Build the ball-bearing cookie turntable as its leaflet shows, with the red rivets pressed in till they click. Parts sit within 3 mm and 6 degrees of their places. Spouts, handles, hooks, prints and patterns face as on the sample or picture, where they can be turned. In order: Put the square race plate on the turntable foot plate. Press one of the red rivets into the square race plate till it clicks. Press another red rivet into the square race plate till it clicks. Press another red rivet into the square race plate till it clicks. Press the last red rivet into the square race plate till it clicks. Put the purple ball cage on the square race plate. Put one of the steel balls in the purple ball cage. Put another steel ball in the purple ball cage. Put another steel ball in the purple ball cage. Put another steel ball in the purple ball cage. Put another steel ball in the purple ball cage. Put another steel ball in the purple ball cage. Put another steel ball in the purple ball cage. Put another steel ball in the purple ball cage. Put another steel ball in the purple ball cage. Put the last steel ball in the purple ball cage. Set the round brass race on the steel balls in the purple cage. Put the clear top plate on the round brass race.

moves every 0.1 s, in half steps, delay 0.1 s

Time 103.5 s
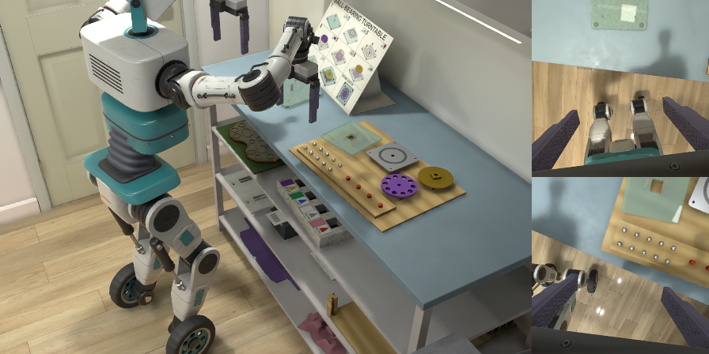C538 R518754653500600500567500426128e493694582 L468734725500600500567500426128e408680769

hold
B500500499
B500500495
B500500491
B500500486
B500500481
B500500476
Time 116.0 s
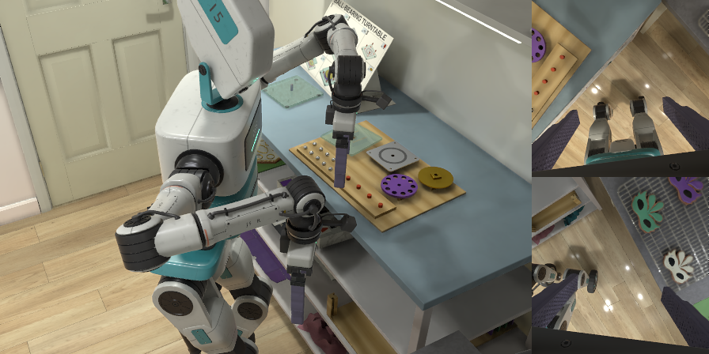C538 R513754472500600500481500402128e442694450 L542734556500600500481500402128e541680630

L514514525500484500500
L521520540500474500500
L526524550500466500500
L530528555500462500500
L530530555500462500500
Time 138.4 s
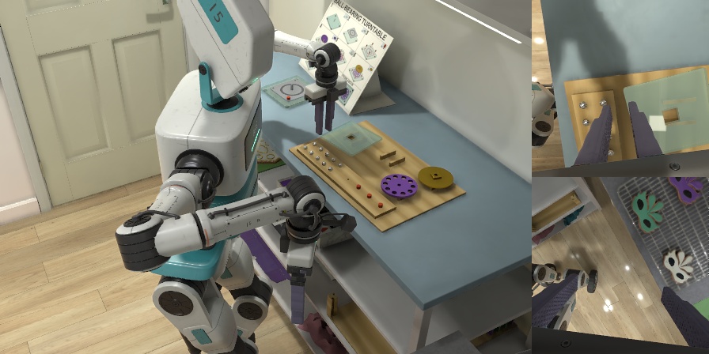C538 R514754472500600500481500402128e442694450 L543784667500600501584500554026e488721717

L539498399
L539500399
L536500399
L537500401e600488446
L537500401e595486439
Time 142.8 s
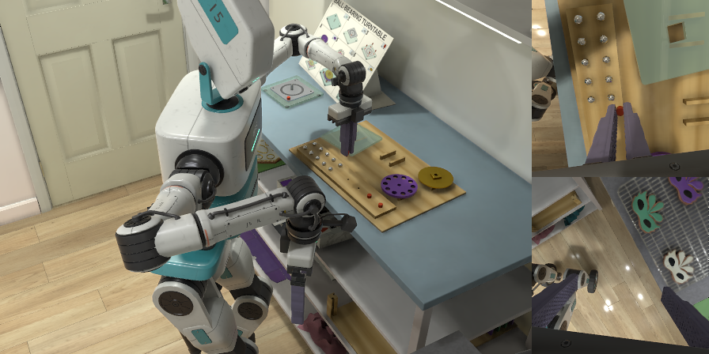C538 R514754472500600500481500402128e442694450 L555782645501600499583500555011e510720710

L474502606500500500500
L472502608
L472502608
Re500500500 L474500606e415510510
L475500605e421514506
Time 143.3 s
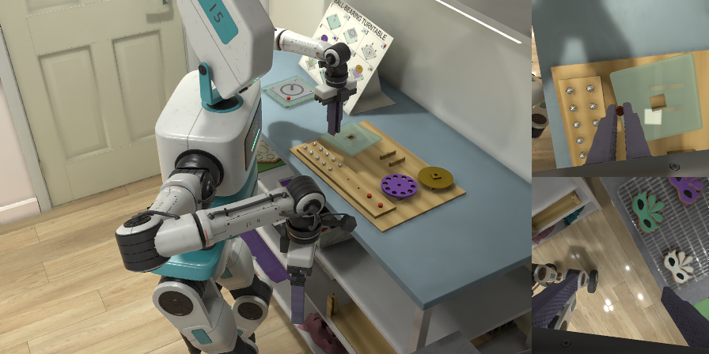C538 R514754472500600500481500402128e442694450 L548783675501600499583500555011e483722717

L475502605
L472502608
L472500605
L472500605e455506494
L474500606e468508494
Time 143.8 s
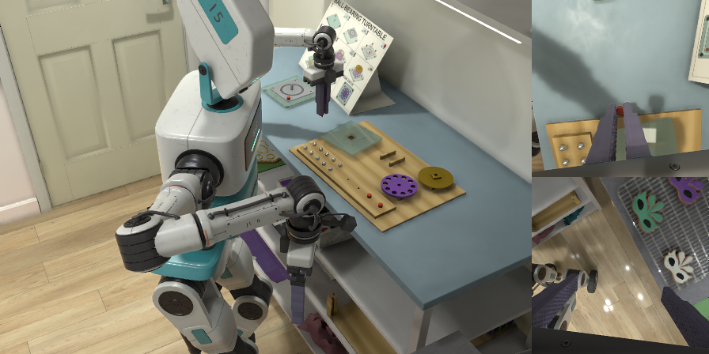C538 R514754472500600500481500402128e442694450 L541783704501600498583500555011e466724717

L474502606e474504495
L474502606e479500496
L474500606e488502497
L475500605
L475502605
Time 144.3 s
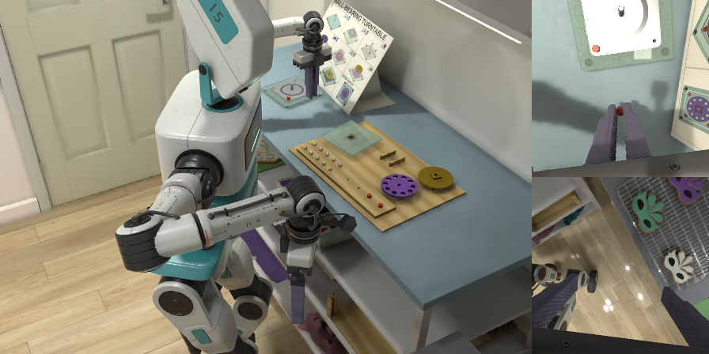C538 R514754472500600500481500402128e442693450 L534783733501600498583500555011e461724716

L474502606
L476500607e524498504
L476500607e535502506
L475502605
L477514598
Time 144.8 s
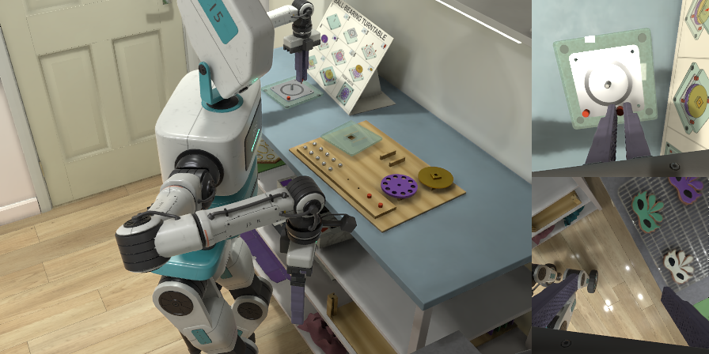C538 R514754472500600500481500402128e442694450 L527784762501600498583501555011e469723717

L481526590
L489534561
L498538530
L500526510
L501510502
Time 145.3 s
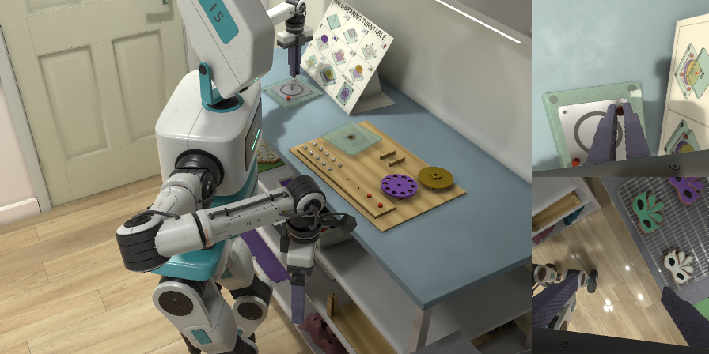C538 R514754472500600500481500402128e442694450 L523791778500600499583500555011e479723718

hold
hold
L503504500
L503508500
L503514500
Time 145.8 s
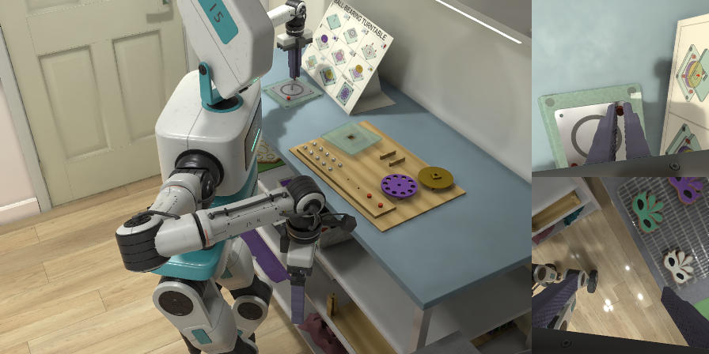C538 R514754472500600500481500402128e442694450 L523792779501600499583500555011e480723718

L503516500
L500516500
L500516500
L500524500
L500528500
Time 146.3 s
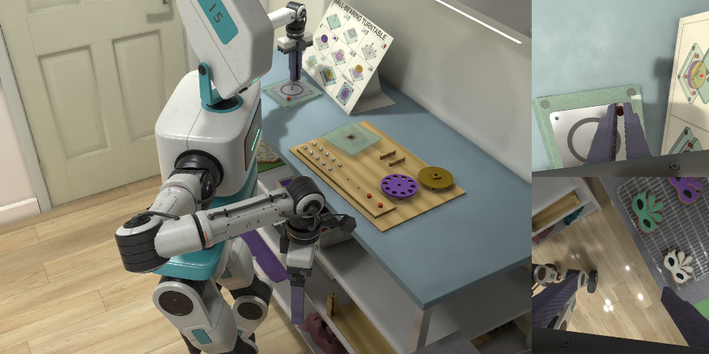C538 R513754471500600500481500402128e442694450 L523795778501600500583499555011e480723718

L500528500
hold
hold
L501512502
L500502503498500501515
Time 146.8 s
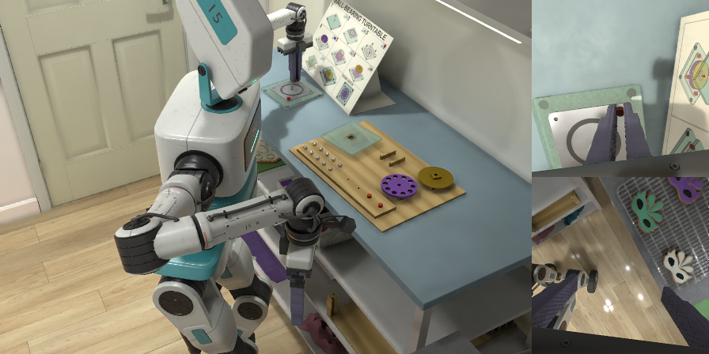C538 R513754471500600500481500402128e442694450 L523796778501600500583500555011e480723718

hold
L500500500
hold
hold
hold
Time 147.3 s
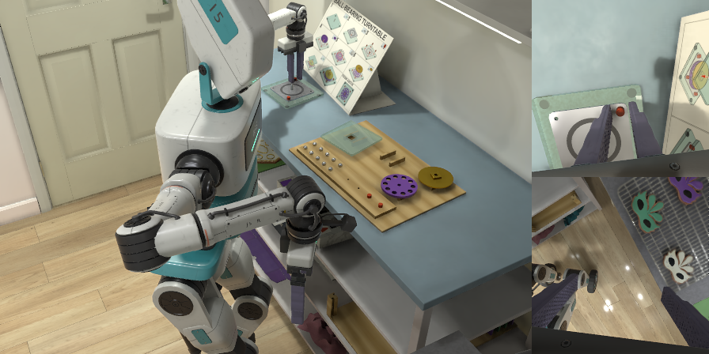C538 R514754472500600500481500402128e442694450 L523796778500600499583500555026e480723718

L500496500
L500478500
L502458493
L510450464e468502502
L518452435500498500500e447506500
L524468413500496500500e442506497
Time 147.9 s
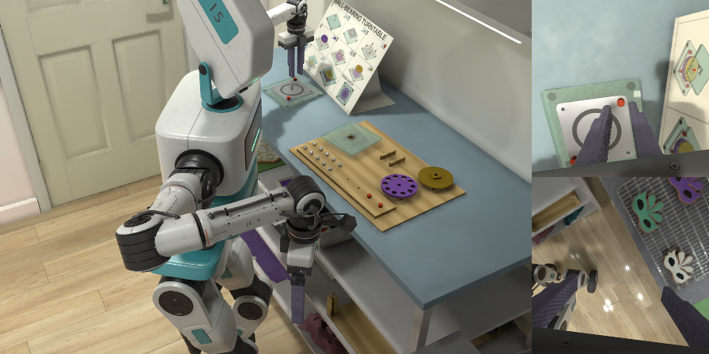C538 R514754472500600500481500402128e442694450 L525787773501600499583500556026e473723718

L527488398498494501500e447506493
L530500391498494501500e457506493
L528502390498494501500e471506495
L530502388497496500500
L530502388497496500500
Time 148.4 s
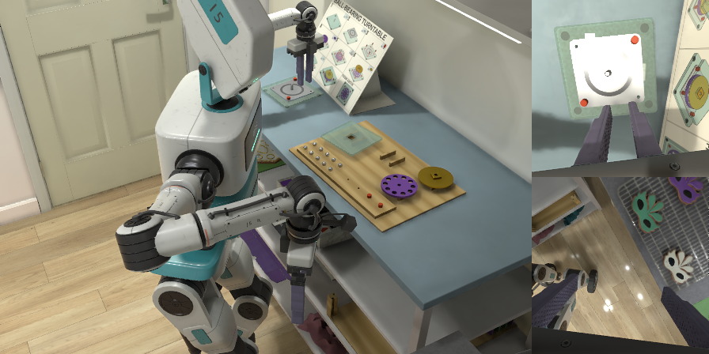C538 R514754472500600500481500402128e442693450 L532784746500600501580499560026e463724716

L528504390497494500500
L531502390497494500500e511506501
L531502390496496501500
L531502390497496500500
L528502390497494500500
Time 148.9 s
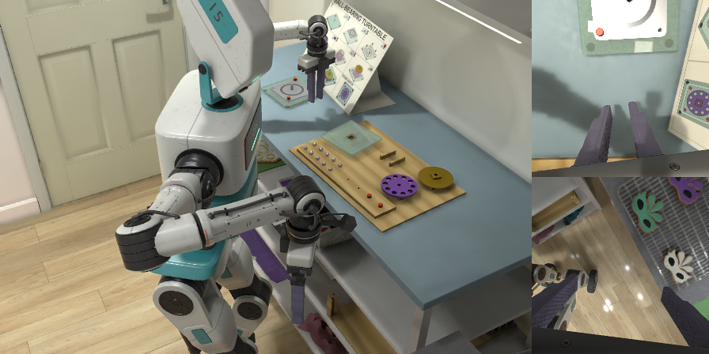C538 R514754472500600500481500402128e442693450 L540784716500600500578500563026e466724717

L530500391
L530500391498496501500e556500504
L530502391498494501500
L531500393
L529500394497496500500
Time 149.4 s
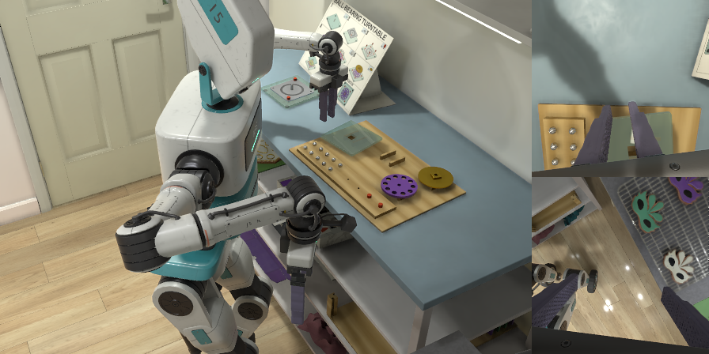C538 R514754472500600500481500402128e442694450 L548784687500600500574500567026e482722718

L528500392499494498500
L528500392500494500500
L531500393498494501500
L531500393497494500500e596490464
L529500394e595488457
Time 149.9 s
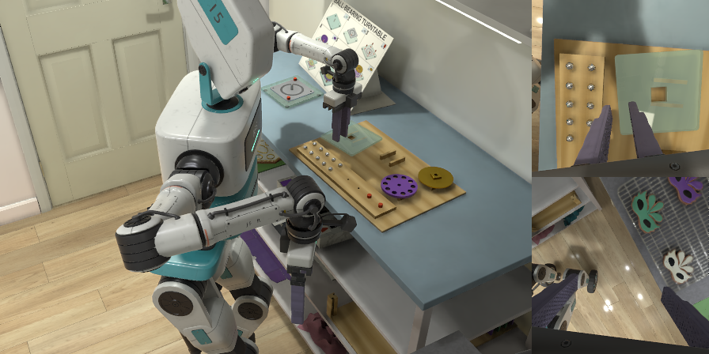C538 R514754472500600500481500402128e442694450 L555784657499600500571500570026e508720711

L529500394499496498500e597488445
L528502392500494500500
L531500393500494500500
L531500393497496500500
L529500394497496500500
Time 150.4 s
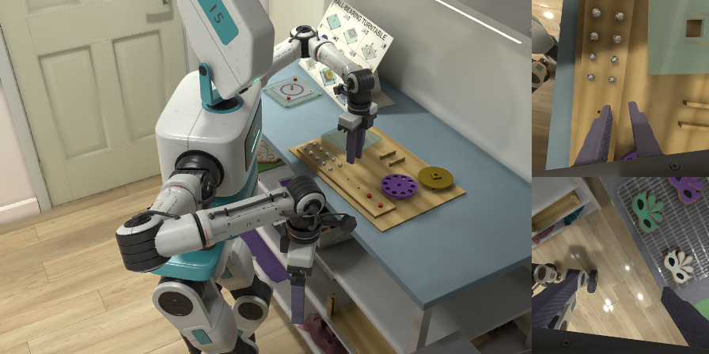C538 R514754472500600500481500402128e442694450 L563784628499600501568500573026e533718693

L528502395499494498500
L525508402
L521516429499498498500e538502438
L513522457e521502461
L507518482
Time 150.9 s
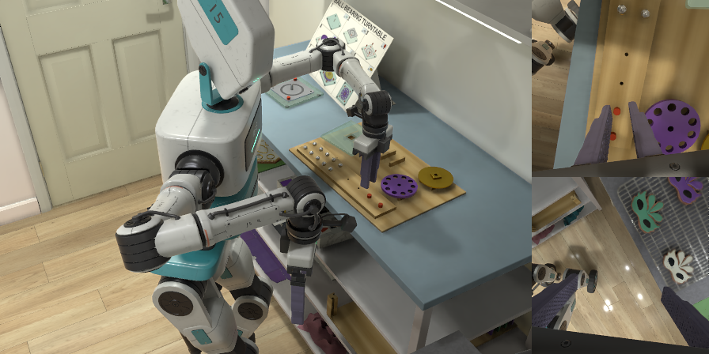C538 R514754471500600500481500402128e442694450 L569786604499600501565500576026e546718674

hold
L500498500
hold
hold
hold
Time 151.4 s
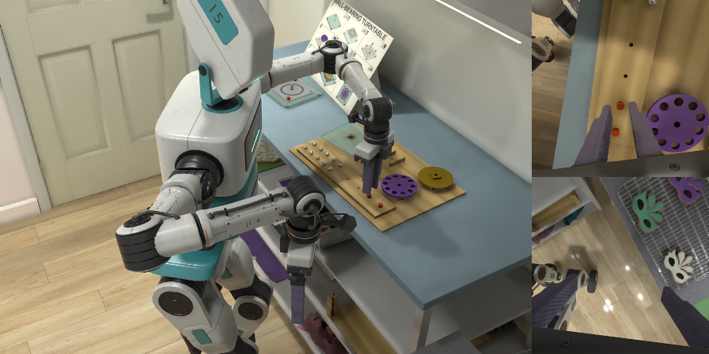C538 R514754472500600500481500402128e442694450 L570788602500600500565500576026e546719674

L500514500500498500500
L500528500
L500528500
L500520500
L500512500
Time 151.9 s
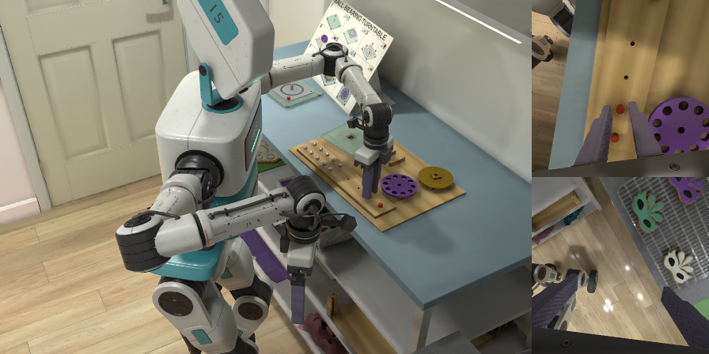C538 R514754472500600500481500402128e442694450 L570793602500600500565500576026e546721674

L500508500
hold
hold
L500500500500500500474
hold
hold
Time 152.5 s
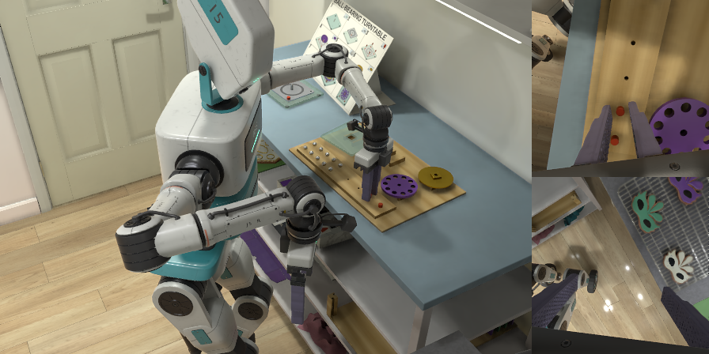C538 R514754472500600500481500402128e442694450 L570794602500600500565500576018e546722674

hold
hold
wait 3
L500486500
L500472503
L497454512
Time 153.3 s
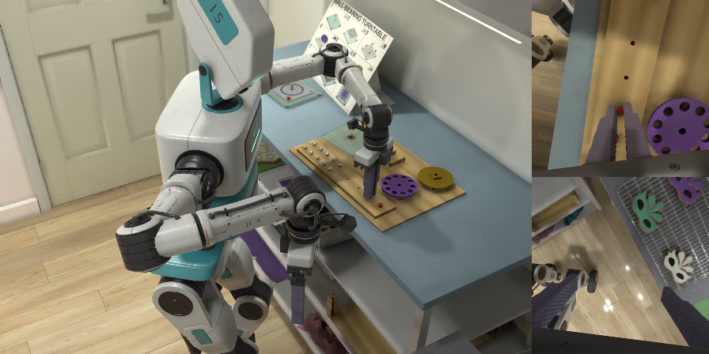C538 R514754472500600500481500402128e442694450 L570792603500600500565500576011e546720674

L494444528
L488456560
L480476589
L477492604
L476498607
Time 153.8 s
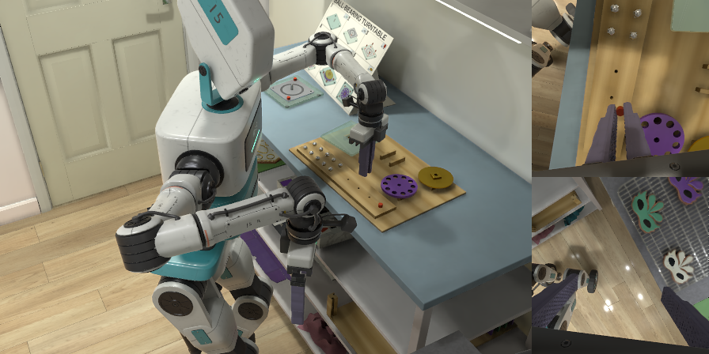C538 R514754472500600500481500402128e442694450 L566782620500600499565500576011e536718690

L475500608
L475500608e419502568
L476500607e414500562
L476500607
L476502607
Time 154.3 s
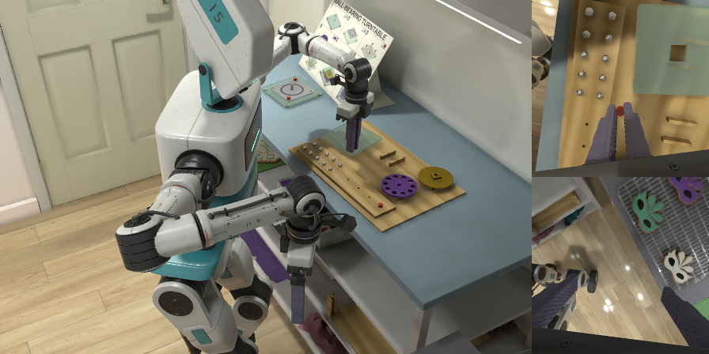C538 R514754472500600500481500402128e442694450 L560782650500600499565500576011e512719709

L476500607
L476500607
L476500607
L476500607
L476500607
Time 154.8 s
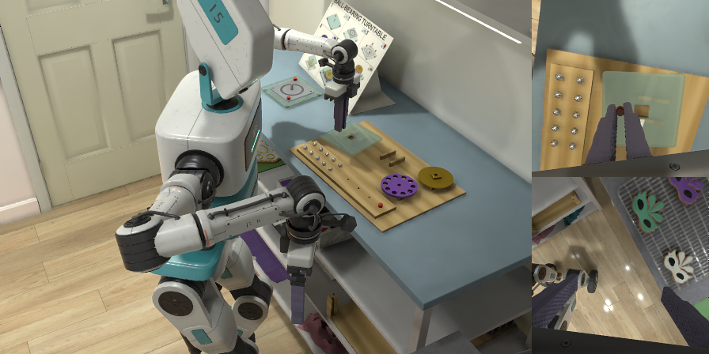C538 R514754472500600500481500402128e442694450 L553782679500600499565501576011e488722717

L478500608
L478500608
L475502608e450508498
L476500607e459510499
L476500607e470508498
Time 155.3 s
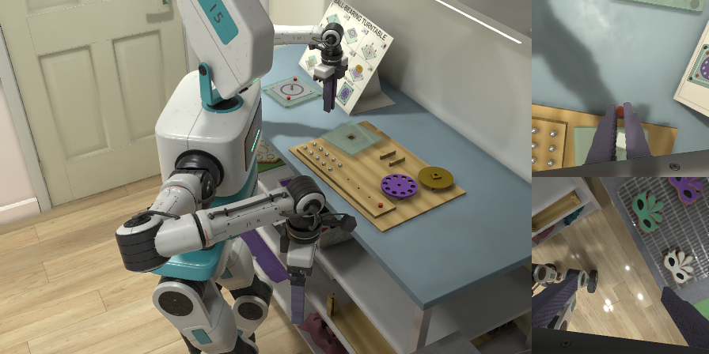C538 R514754472500600500481500402128e442694450 L547782709500600499564501576011e473724718

L476500607
L476500607
L476500607
L476500607
L478502606e507504499
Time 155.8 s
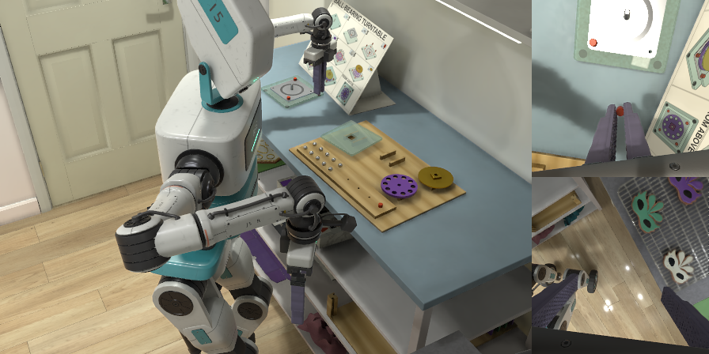C538 R514754472500600500481500402128e442694450 L541782738500600499564501576011e469723717

L479514600
L481526590
L488536560
L496540528
L501526507
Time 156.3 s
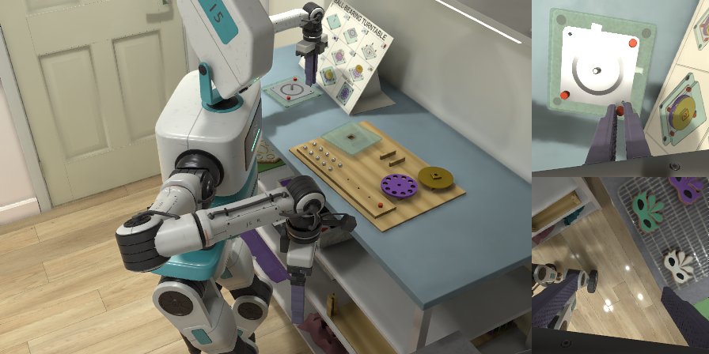C538 R514754472500600500481500402128e442694450 L536790758500600500565500576011e473723718

hold
L502500499
hold
hold
L502508499
L503516500
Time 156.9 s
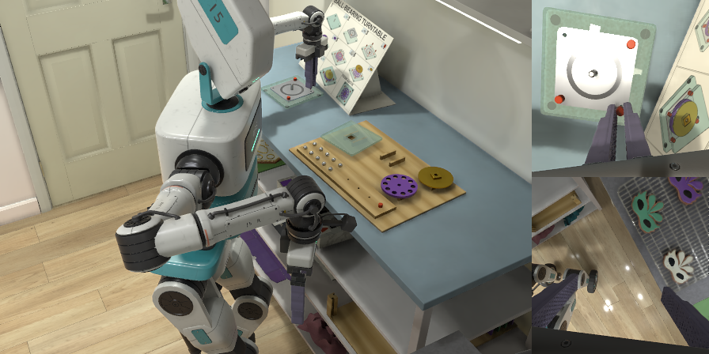C538 R514754472500600500481500402128e442694450 L537791758500600500565500576011e473723718

L503518500
L501518502
L500518500
L500518500
L500524500
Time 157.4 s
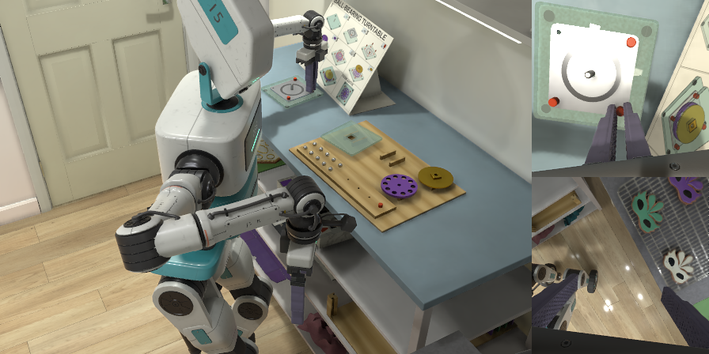C538 R513754471500600500481500402128e442694450 L537795758500600500564500576011e474723718

L500530500
L500530500
hold
hold
L498514501
L498504501498500501515
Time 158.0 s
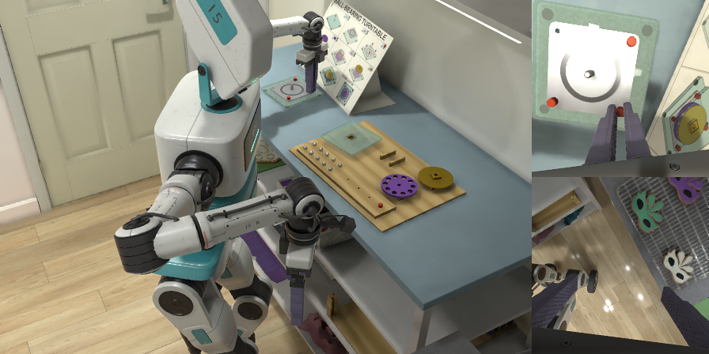C538 R513754471500600500481500402128e442694450 L537796758500600501564499577011e474723718

L500500500
hold
L500500500
L500496500
L500478500e500506500
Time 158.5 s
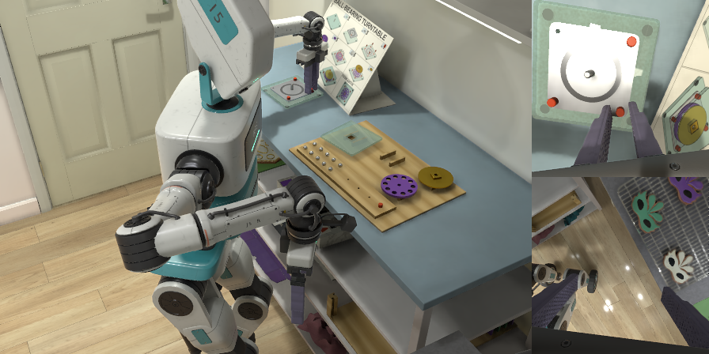C538 R514754472500600500481500402128e442694450 L537796758500600500564500577026e474723718

L502458493
L509448465
L515450435
L522468410
L526490396e489502499
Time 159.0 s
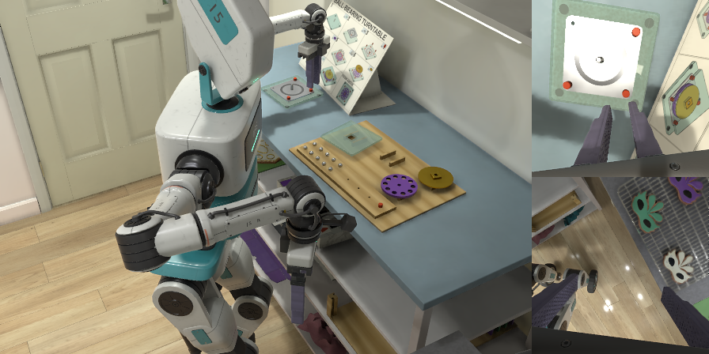C538 R514754472500600500481500402128e442694450 L539784748500600500564500577026e470723717

L525500392e497504500
L525502392e506502501
L527500391e516502501
L528500390e524502502
L528500390
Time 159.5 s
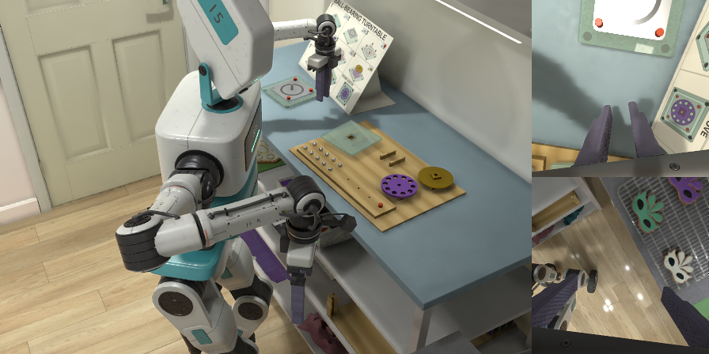C538 R514754472500600500481500402128e442694450 L546784719500600501564499577026e472724718

L527502391
L527500391
L525500392
L527500391
L528500392
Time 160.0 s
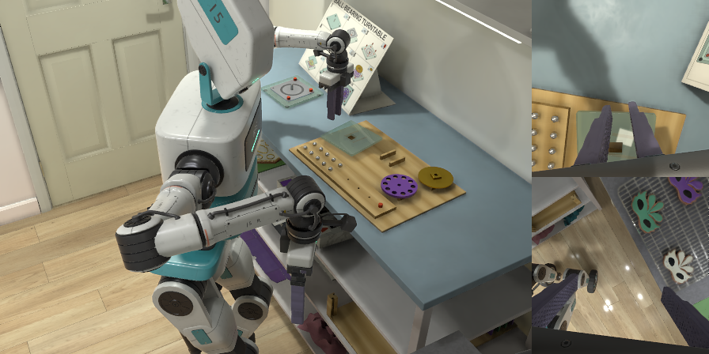C538 R514754472500600500481500402128e442694450 L553784689500600501564500577026e486722717

L528500392
L527500391
L525500392e584492471
L526500394e587488466
L528500392e588488457
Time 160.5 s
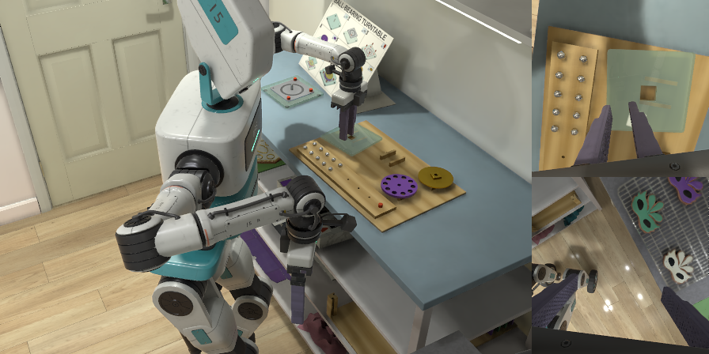C538 R514754472500600500481500402128e442693450 L560784659500600500564500577026e509720710

L527500391e589488449
L527498391
L526498394
L526500394
L528500392
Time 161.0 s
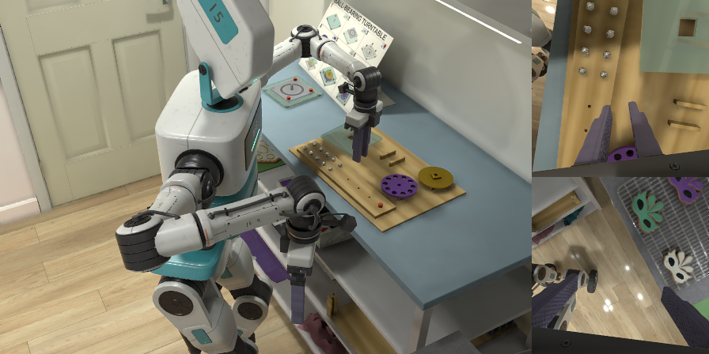C538 R514754472500600500481500402128e442694450 L567784629499600500564500577026e533718693

L527500391
L525500392e558494412
L525502395e550494411
L525506402e541498413
L518516428e527504434
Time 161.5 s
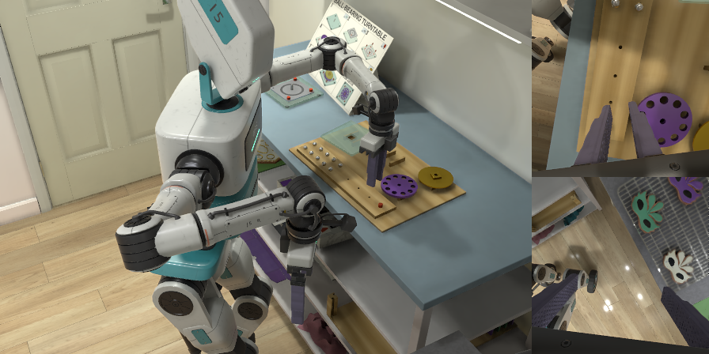C538 R514754472500600500481500402128e442694450 L574784600499600500564500577026e549717668

L510524457
L505516481
hold
L501500502
hold
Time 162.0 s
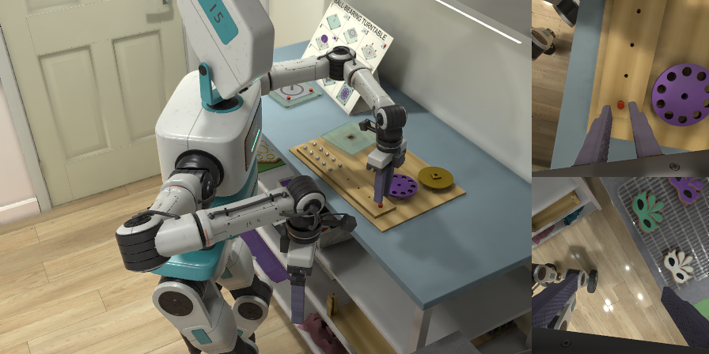C538 R514754472500600500481500402128e442694450 L576788591500600500564500577026e551718662

hold
hold
L500510500
L500518500500502500500
L500520500
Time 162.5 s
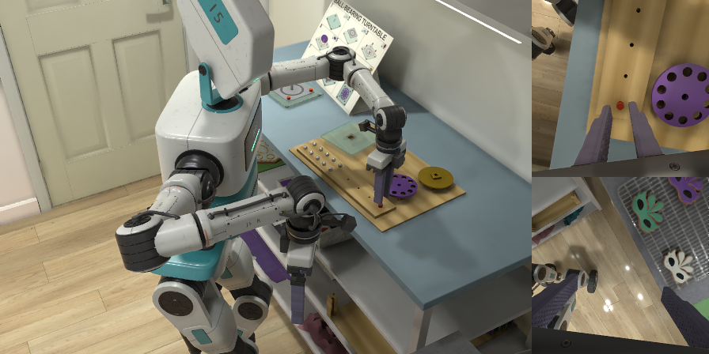C538 R514754472500600500481500402128e442694450 L576789592500600500565500576026e551719662

L500520500
L499520498
L500518500
L500512500
L500506500
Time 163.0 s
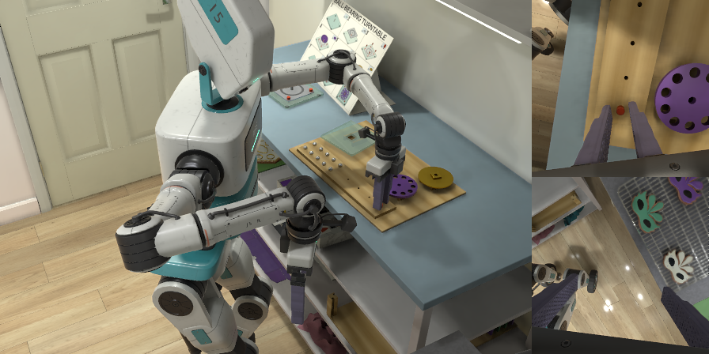C538 R514754472500600500481500402128e442694450 L576794592500600500565500576026e551721662

hold
L500500500500500500474
hold
hold
hold
hold
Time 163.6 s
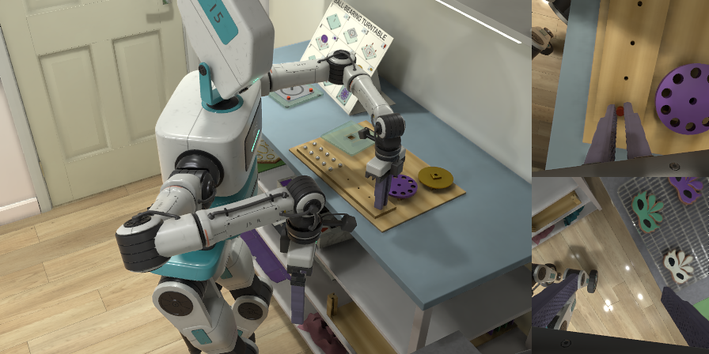C538 R514754472500600500481500402128e442694450 L576794592500600500565500576011e551721662

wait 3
L500488500
L498472501
L494452512
L488442530
L474456561
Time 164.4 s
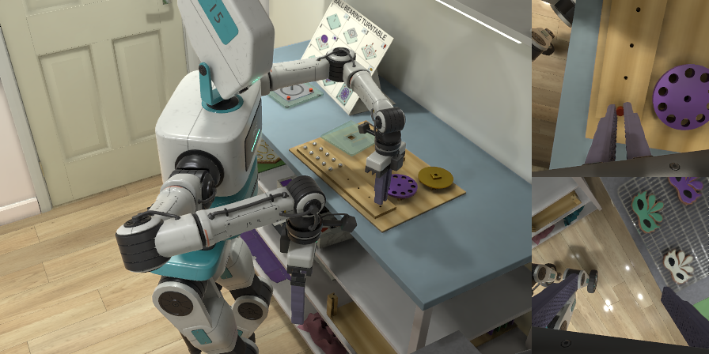C538 R514754472500600500481500402128e442694450 L575787593500600500565500576011e549717666

L463478589
L455494603
L455500603
L455502603
L454502604
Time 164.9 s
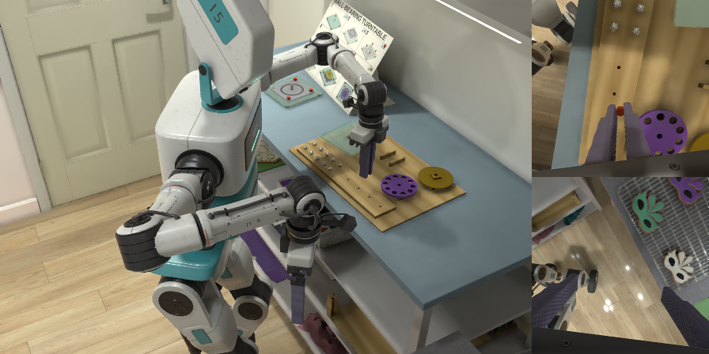C538 R514754472500600500481500402128e442694450 L565782618501600499565500576011e535717691

L455500605e412502583
L455500605
L455502603
L455502603
L455500603
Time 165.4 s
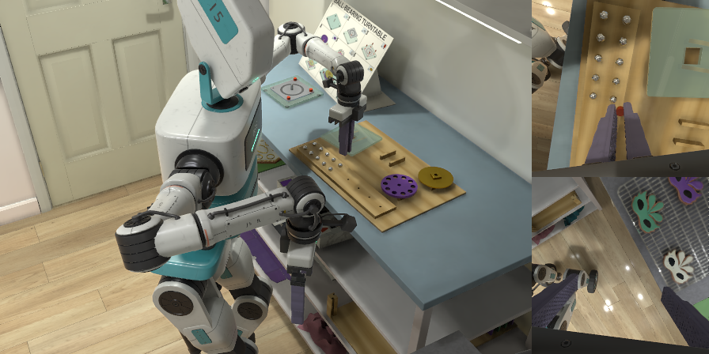C538 R514754472500600500481500402128e442694450 L553783647500600499565500576011e508720711

L455500603
L454502604
L457502604e385514515
L457500604e389518507
L455500603e398520498
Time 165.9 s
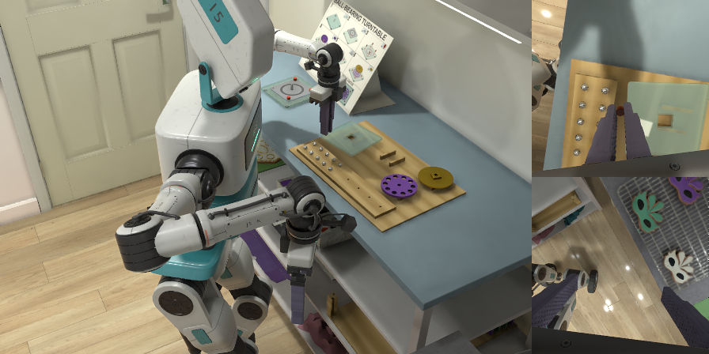C538 R514754472500600500481500402128e442694450 L541783675500600499565500576011e476723718

L455500603
L457500604
L455502605
L455500603e437508483
L455500603e449510484
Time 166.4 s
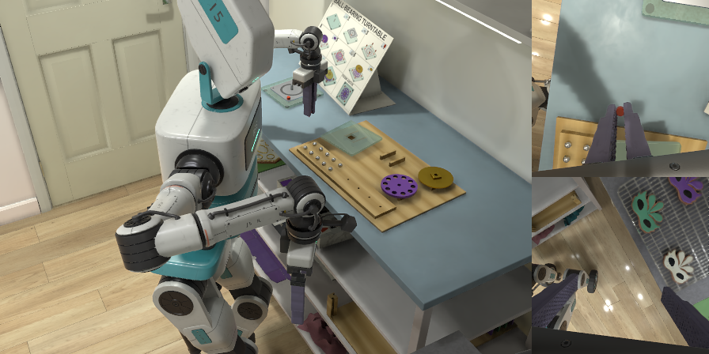C538 R514754472500600500481500402128e442694450 L529783704500600499565501576011e454726714

L457500604e458508485
L457502604
L455502603
L455500603e485500494
L455500603
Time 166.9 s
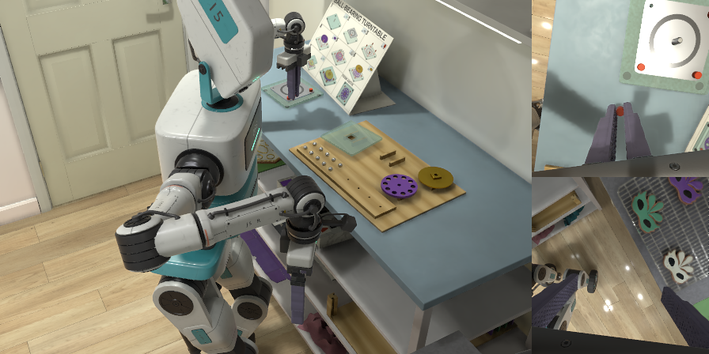C538 R514754472500600500481500402128e442694450 L517783732500600499565501576011e446727711

L457500604
L458502603
L460512599e519502508
L464524588
L478536560
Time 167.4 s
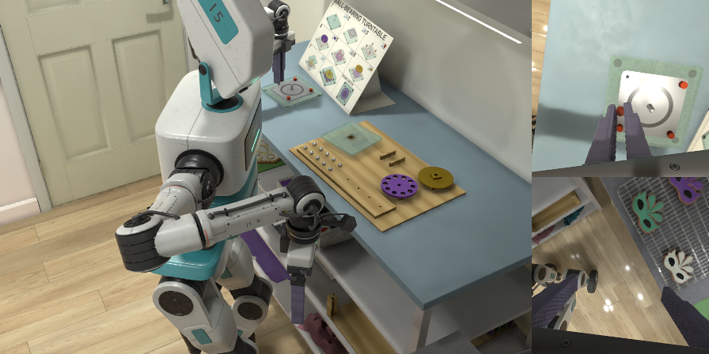C538 R514754472500600500481500402128e442694450 L505785759500600499565501576011e449726712

L491540527
L499526508
hold
hold
hold
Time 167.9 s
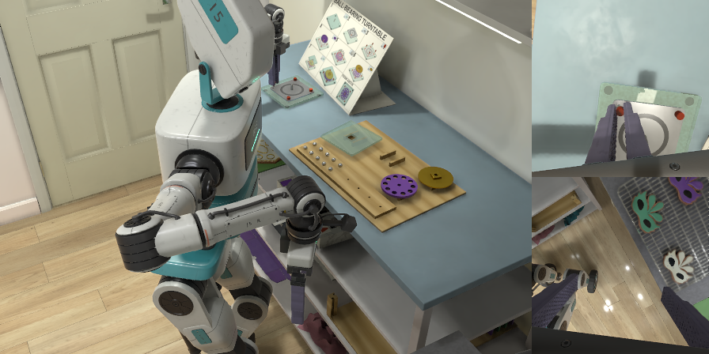C538 R514754472500600500481500402128e442694450 L503791765500600500565500576011e449727713

L499506498
L498514497
L499516498
L499516498
L500518500
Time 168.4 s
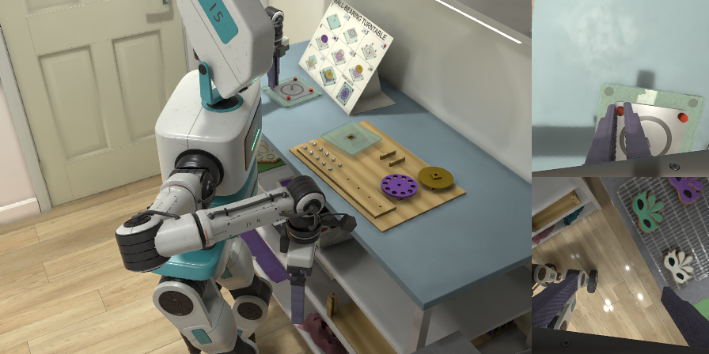C538 R514754472500600500481500402128e442694450 L502794765500600500565500576011e449727712

L502518499
L502524499
L502530499
L500532500
hold
